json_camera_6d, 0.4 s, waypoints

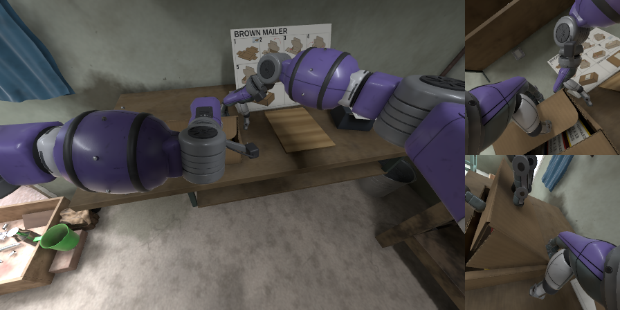R 7 -111 600, 0 67 74, -88 -35 32, 68, tips 15 6 125, 21 89 125, 4 88 125, -12 88 121. L -52 -83 465, -6 12 99, 10 99 -11, 36, tips 16 -24 123, 21 -74 124, 4 -76 125, -13 -73 122. Base. Camera 1247, 0 -67 -74
{"right": {"position": [0.007, -0.111, 0.600], "rotation": [-0.478, 0.651, -0.590, -0.878, -0.354, 0.322], "gripper": 0.068, "thumb": [0.015, 0.006, 0.125], "index": [0.021, 0.089, 0.125], "middle": [0.004, 0.088, 0.125], "ring": [-0.012, 0.088, 0.121]}, "left": {"position": [-0.052, -0.083, 0.465], "rotation": [0.993, -0.093, 0.074, 0.101, 0.988, -0.113], "gripper": 0.036, "thumb": [0.016, -0.024, 0.123], "index": [0.021, -0.074, 0.124], "middle": [0.004, -0.076, 0.125], "ring": [-0.013, -0.073, 0.122]}, "base": [0.000, 0.000, 0.000]}

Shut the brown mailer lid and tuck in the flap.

{"right": {"position": [0.007, -0.111, 0.599], "rotation": [-0.475, 0.652, -0.591, -0.880, -0.350, 0.321], "gripper": 0.068, "thumb": [0.015, 0.006, 0.125], "index": [0.022, 0.087, 0.125], "middle": [0.004, 0.089, 0.125], "ring": [-0.012, 0.089, 0.121]}, "left": {"position": [-0.051, -0.059, 0.476], "rotation": [0.992, -0.094, 0.081, 0.096, 0.995, -0.019], "gripper": 0.035, "thumb": [0.016, -0.025, 0.123], "index": [0.021, -0.073, 0.124], "middle": [0.004, -0.076, 0.125], "ring": [-0.013, -0.072, 0.121]}, "base": [0.000, 0.000, 0.000]}
